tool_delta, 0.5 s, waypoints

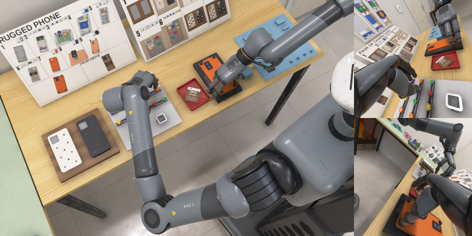R 141 1088 562, -13 99 -7, -86 -14 -49, 88, tips 16 -6 124, 28 99 125, 6 99 125, -13 40 66. L -126 1043 533, 12 98 14, -38 17 -91, 21, tips 17 -28 123, 25 -66 125, 6 -65 125, -14 -66 121. Base. Camera 1147, -3 93 38, 100 3 0

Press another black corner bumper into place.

R500498515500500500499t501501500i500500500m500501500r500500500 L500500500500500500501t500500500i500500500m500500500r500500500 B500500500
